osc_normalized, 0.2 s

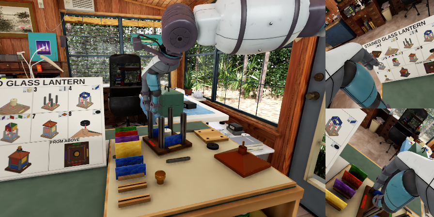R 777 -258 175, 6 -1 -100, 97 -22 6, 13, tips 21 42 153, 33 75 155, 9 75 154. L 739 171 348, 0 0 -100, -100 0 0, 119, tips 22 14 152, 30 -130 154, 6 -130 154. Base. Camera 319 20 311, 79 -55 -26, -57 -82 0

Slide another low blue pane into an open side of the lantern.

[-0.165, 0.212, -0.075, 0.000, -0.010, -0.076, 0.78, 0.000, 0.000, 0.000, 0.000, 0.000, 0.000, 0.000, 0.000, 0.000, 0.000, 0.000, 0.000, 0.000, 0.000, 0.000, -1.00, 0.000, 0.000, 0.000, 0.000, 0.000, 0.000, 0.000, 0.000, 0.000, 0.000, 0.000, 0.000]
